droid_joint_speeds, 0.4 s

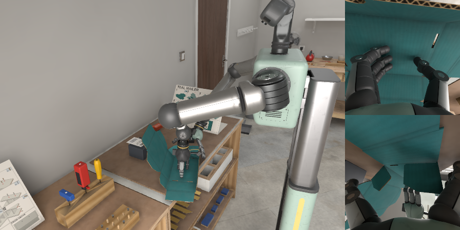R joints 64 53 -112 105 -13 -6 -50, 474 -116 869, 27 60 -75, -96 16 -22, 126, tips 0 -102 125, 23 102 129, 0 101 130, -23 101 129. L joints 75 16 -112 92 -63 -17 89, 449 49 849, 4 0 -100, -23 97 -1, 47, tips 0 35 144, 23 -36 145, 0 -30 146, -23 -30 146. Torso joints 867. Base. Camera 86 1073 1654, 34 -85 -40, -93 -36 -3

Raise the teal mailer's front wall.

[0.09, -0.56, -0.07, -1.08, -0.44, 1.53, -0.12, 0.00, 0.000, 0.000, 0.000, 0.000, 0.000, 0.000, 0.000, 0.000, 0.000, 0.000, 0.000, 0.000, 0.00, 0.00, 0.00, 0.00, 0.00, 0.00, 0.00, 0.75, 0.000, 0.000, 0.000, 0.000, 0.000, 0.000, 0.000, 0.000, 0.000, 0.000, 0.000, 0.000, 0.000, 0.000, 0.000, 0.000]
